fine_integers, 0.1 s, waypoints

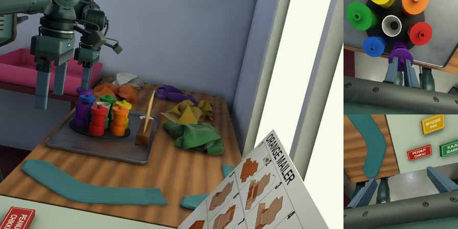R 378 -381 1033, 0 0 -100, 0 -100 0, 110. L 344 168 930, 0 0 -100, 2 -100 0, 14. Base. Camera 610 -1282 1292, 2 96 -27, 98 3 18
37790,-38080,103288,-31415,10,-1,11000,34399,16771,92957,31395,240,-56,1432,0,0,0

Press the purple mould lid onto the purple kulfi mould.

37863,-38068,103289,-31415,7,3,11000,34312,16951,90339,31508,220,-14,40,-11,1,0
